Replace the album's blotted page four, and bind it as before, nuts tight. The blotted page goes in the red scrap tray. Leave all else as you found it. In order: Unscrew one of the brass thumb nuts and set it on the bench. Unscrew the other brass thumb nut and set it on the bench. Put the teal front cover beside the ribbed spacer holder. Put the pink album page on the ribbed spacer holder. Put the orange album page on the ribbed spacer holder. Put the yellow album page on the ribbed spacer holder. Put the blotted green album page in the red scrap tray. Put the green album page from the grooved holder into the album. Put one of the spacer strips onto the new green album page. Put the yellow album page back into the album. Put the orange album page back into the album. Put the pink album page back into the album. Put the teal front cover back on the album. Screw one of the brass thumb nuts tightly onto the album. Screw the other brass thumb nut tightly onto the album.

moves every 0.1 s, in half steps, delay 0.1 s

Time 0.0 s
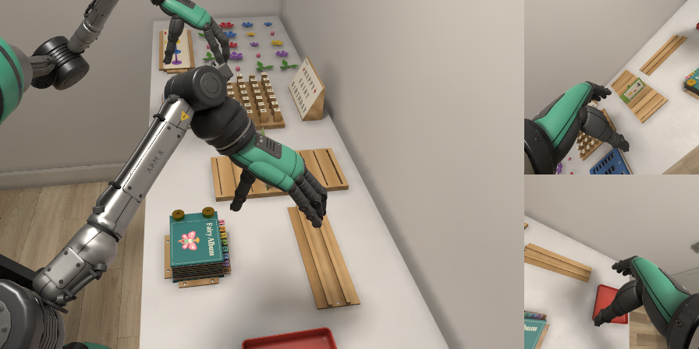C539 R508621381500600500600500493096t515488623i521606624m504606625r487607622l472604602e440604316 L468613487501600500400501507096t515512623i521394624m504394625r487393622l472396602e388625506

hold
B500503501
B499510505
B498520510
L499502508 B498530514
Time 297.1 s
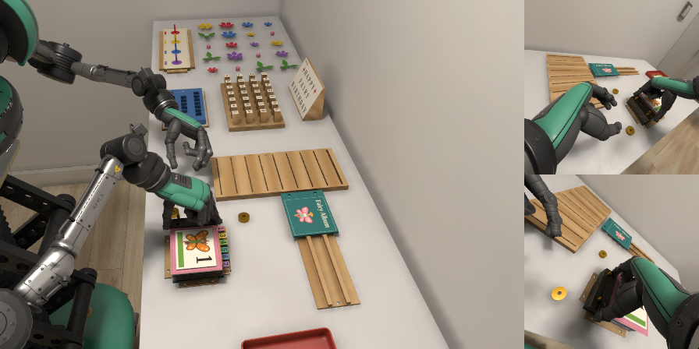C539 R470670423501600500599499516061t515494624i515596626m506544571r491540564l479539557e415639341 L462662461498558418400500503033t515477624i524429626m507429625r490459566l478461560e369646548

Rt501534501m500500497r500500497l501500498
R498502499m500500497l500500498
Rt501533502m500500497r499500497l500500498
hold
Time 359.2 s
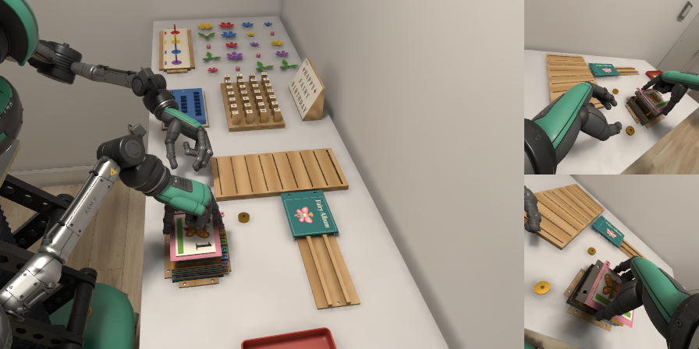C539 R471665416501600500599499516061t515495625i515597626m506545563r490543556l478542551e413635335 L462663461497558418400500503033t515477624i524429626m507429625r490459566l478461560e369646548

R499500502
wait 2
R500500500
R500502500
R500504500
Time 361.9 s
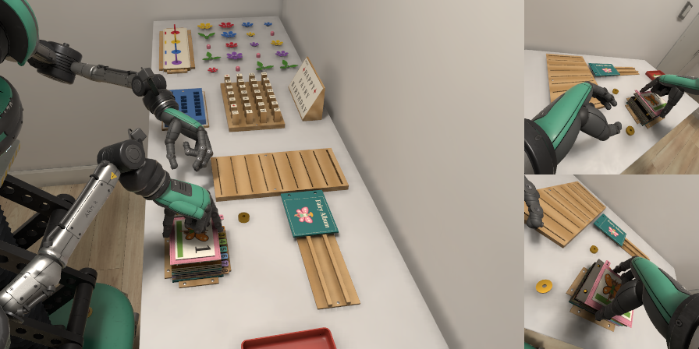C539 R471668416501600500599499516061t515495625i515597626m506545563r490543556l478542551e412636335 L462662461497558418400500503033t515477624i524429626m507429625r490459566l478461560e369646548

hold
hold
R498500499
R498502499
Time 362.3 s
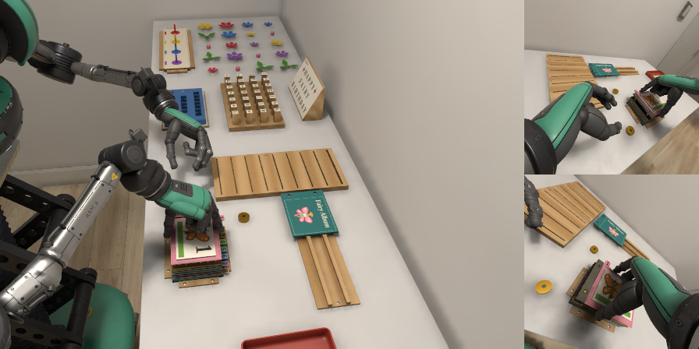C539 R471668416501600500599499516061t515495625i515597626m506545563r490543556l478542551e412636335 L462663461497558418400500503033t515477624i524429626m507429625r490460566l478461560e369646548

hold
hold
R500500500
R502502501
hold
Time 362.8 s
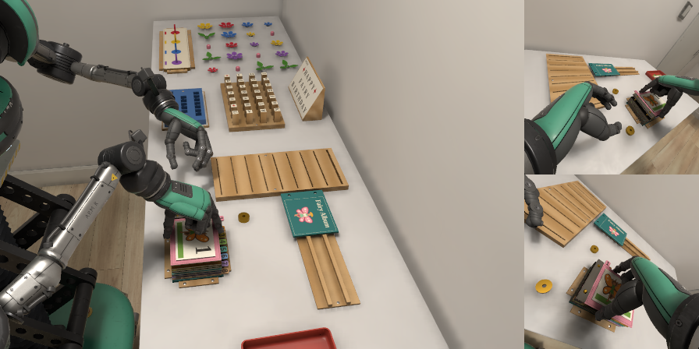C539 R471669416501600500599499516061t515495625i515597626m506545563r490543556l478542551e412636335 L462662461497558418400500503033t515477624i524429626m507429625r490460566l478461560e369646548

R499502502
hold
R498500499
R499500497
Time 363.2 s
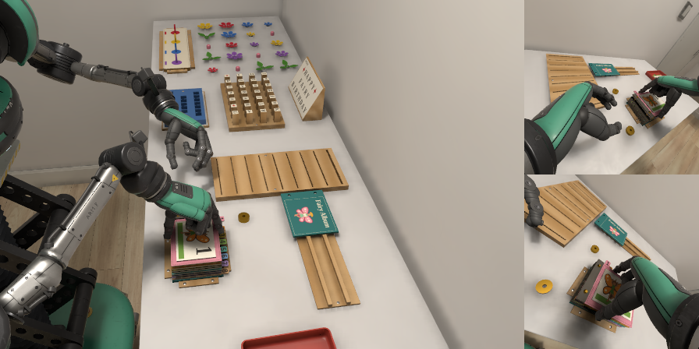C539 R471669416501600500599499516061t515495625i515597626m506545563r490543556l478542551e412636335 L462662461497558418400500503033t515477624i524429626m507429625r490460566l478461560e369646548

hold
hold
hold
R500502500
R500504500
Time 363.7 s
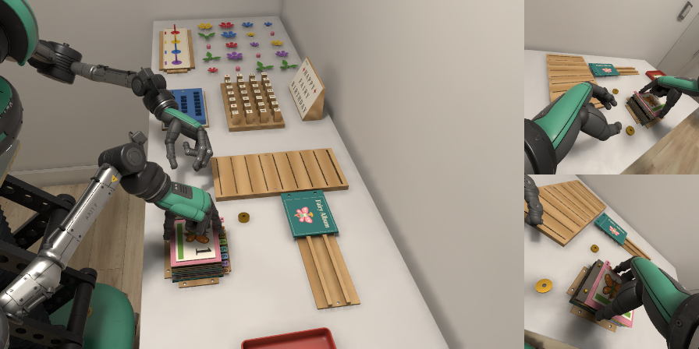C539 R471669416501600500599499516061t515495625i515597626m506545563r490543556l478542551e412636335 L462662461497558418400500503033t515477624i524429626m507429625r490460566l478461560e369646548

R500506500
R500506500t501522502i501479502
Rt500507501i500493501
Rt500499500i500501500
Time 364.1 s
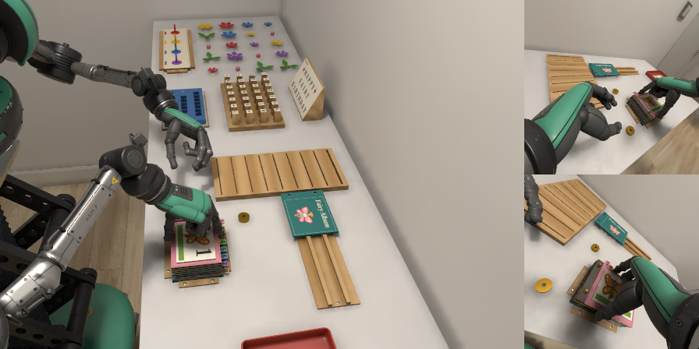C539 R471671416501600500599499516061t515495625i515598626m506545563r490543556l478542551e411636335 L462662461497558418400500503033t515477624i524429626m507429625r490460566l478461560e369646548

Rt500499500i500501500
Rt500499500i500501500
Rt500499500i500501500
Rt500498499i500502499
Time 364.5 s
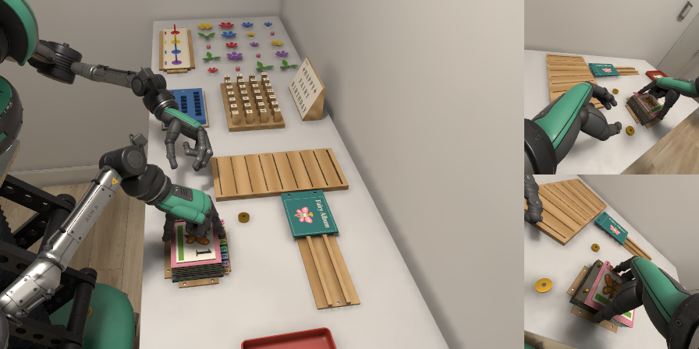C539 R471671416501600500599499516066t515492624i515600625m506545563r490543556l478542551e411636335 L462662461497558418400500503033t515477624i524429626m507429625r490459566l478461560e369646548

Ri500502499
Ri500503499
hold
Ri500505498
Ri500503499m500500501
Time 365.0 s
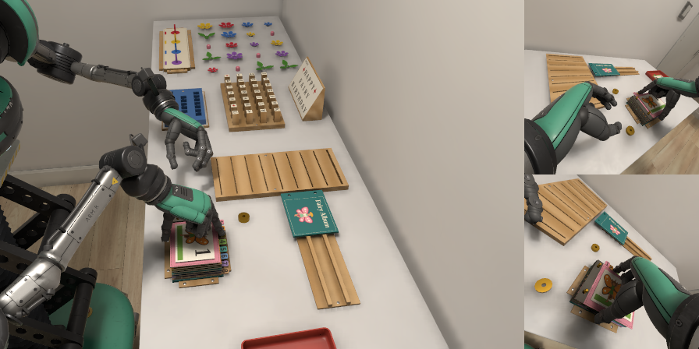C539 R471671416501600500599499516067t515490623i515601625m506545563r490543556l478542551e411636335 L462662461497558418400500503033t515477624i524429626m507429625r490459566l478461560e369646548

Rt500499500i500503499m500499505r500499502l500498504
Rt500498500i500504499m500500506r500498506l500499503
Rm500500506r500498504l501498506
Rt500499500i501503499m500500506r500499506l501499504
Rm500499505r500499505l501499504
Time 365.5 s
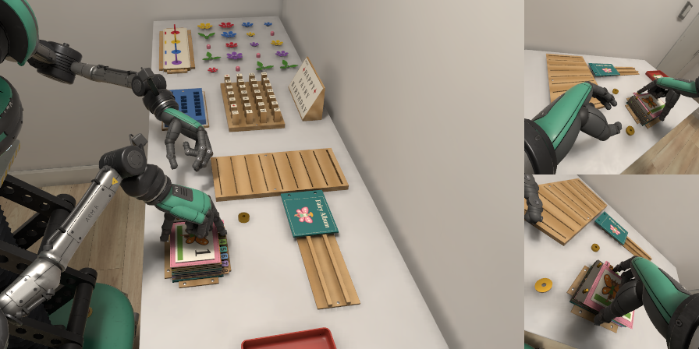C539 R471671416501600500599499516071t515489623i515604624m506544570r490541561l479540556e411636335 L462662461497558418400500503033t515477624i524429626m507429625r490460566l478461560e369646548

Rt500499500l500500502
Ri500501500l500500502
Rm500500501r500500501
hold
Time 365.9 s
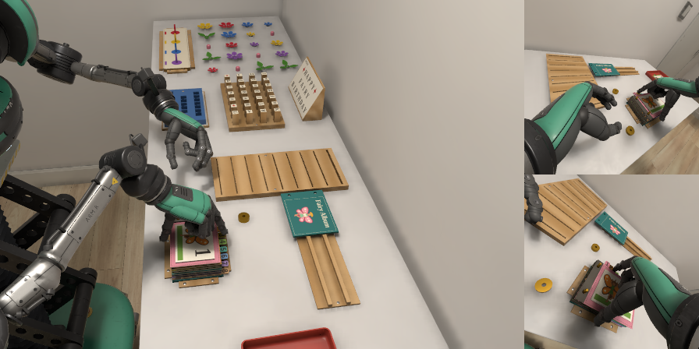C539 R471671416501600500599499516072t515488623i515606624m506543574r490540565l479539559e411636335 L462662461497558418400500503033t515477624i524429626m507429625r490459566l478461560e369646548

Rr500500501
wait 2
R500484500
R500468500
R499458496e513482494
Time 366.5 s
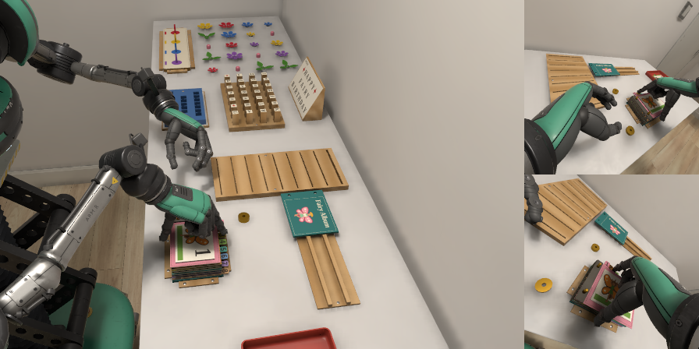C539 R471669416501600500599499516072t515487623i515605624m506543574r490540566l479539560e412636335 L462662461497558418400500503033t515477624i524429626m507429625r490460566l478461560e369646548

R500460489499498502500
R499476491
R499490496
hold
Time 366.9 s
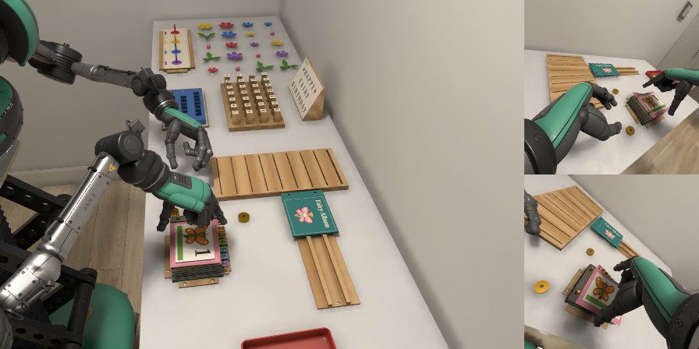C539 R471662414500600500599500517072t515487623i515605624m506543574r490540566l479539560e413633333 L462662461498558418400500503033t515477624i524429626m507429625r490460566l478461560e369646548

hold
R526500516
R555498530
R575498539
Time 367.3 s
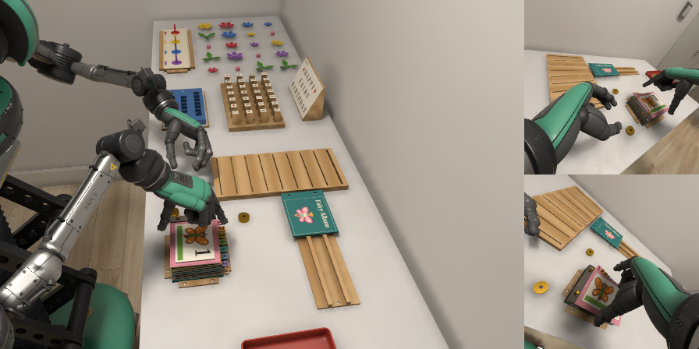C539 R474662416500600500599500517072t515487623i515605624m506543574r490540566l479539560e417634338 L462662461498558419400500503033t515477624i524429626m507429625r490460566l478461560e369646548

R584498545
R587498548501502498500
R588498546
R586504545
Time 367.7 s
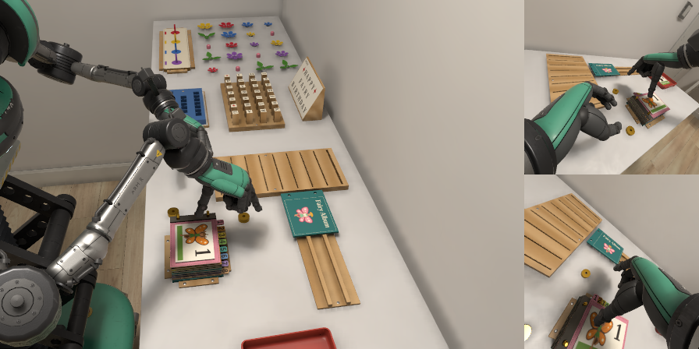C539 R493662426499600500599500516072t515487623i515605624m506543574r490540566l479539560e428635353 L462663461498558418400500503033t515477624i524429626m507429625r490460566l478461560e369646548

R586510545e540486567
R582514544
R579516541
R575518539499502496500
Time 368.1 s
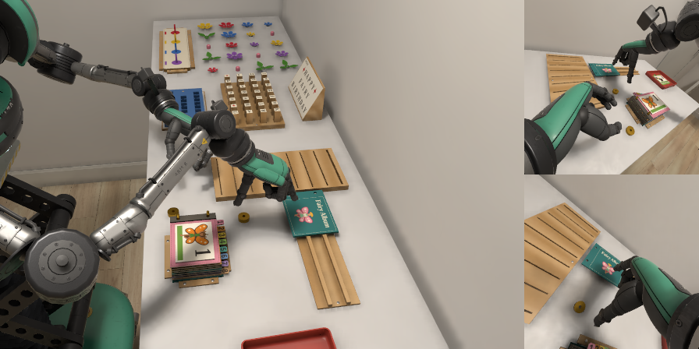C539 R511664436499600500599501516072t515487623i515605624m506543574r490540566l479539560e436632368 L462662461498558418400500503033t515477624i524429626m507429625r490460566l478461560e369646548

R571518538
R565516533
R554512528
R533508516
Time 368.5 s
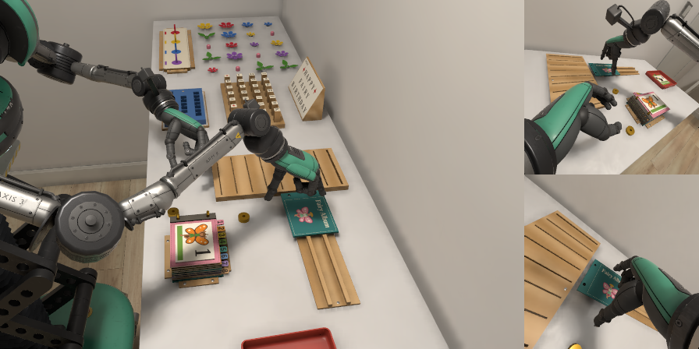C539 R525667443500600500599500515072t515487623i515605624m506543574r490540566l479539560e440628383 L462663461498558418400500503033t515477624i524429626m507429625r490459566l478461560e369646548

hold
hold
hold
R503518499
